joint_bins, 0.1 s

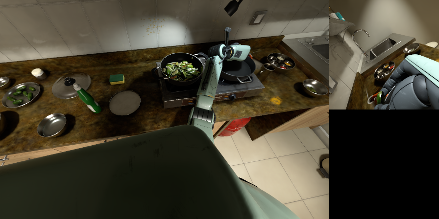R joints -58 48 67 -45 -59 121, 652 668 1072, 50 78 -37, 83 -55 -4, 8, tips 19 37 149, 21 76 151, 8 53 82, -14 49 73. Torso joints 560. Base. Head 76 58. Camera 47 67 1526, 13 51 -85, 97 -24 0

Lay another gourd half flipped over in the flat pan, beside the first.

128 136 114 129 121 119 0 128 128 128 128 128 128 128 128 128 128 128 128 128 128 128 128 128 128
